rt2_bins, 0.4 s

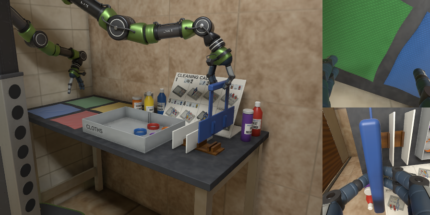R 110 -957 287, 17 -4 -98, 34 94 2, 16, tips 0 -17 144, 12 16 146, -12 16 146. L 583 91 104, 0 0 -100, -100 0 0, 126, tips 0 75 145, 12 -74 147, -12 -74 147. Base. Camera -982 -1086 489, 91 32 -26, 33 -94 0

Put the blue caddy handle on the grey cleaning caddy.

0 143 171 140 124 130 129 253 128 128 128 128 128 128 128 128 128 128 128 128 128 128 128 0 128 128 128 128 128 128 128 128 128 128 128 128
